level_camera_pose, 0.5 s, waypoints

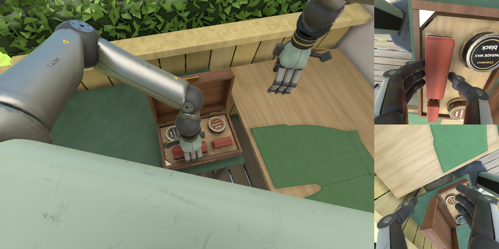R 308 491 413, 0 100 -1, -16 -1 -99, 78, tips 0 -49 145, 23 47 147, 0 47 147, -23 47 147. L 14 708 234, 4 100 -1, -24 2 97, 45, tips 0 32 145, 23 -31 146, 0 -31 146, -23 -31 147. Base. Head 12 64. Camera 797, 0 90 44, 100 0 0
R577623353500600499484499401078t500500500i500500500m500500500r500500500 L503677309504600499476502597045t500500500i500500500m500500500r500500500 B500500500 E500500

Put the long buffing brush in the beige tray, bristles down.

R566621364500600499489499401078 L500666309502600500478501597064t500509500i500491500m500491500r500491500 E501500
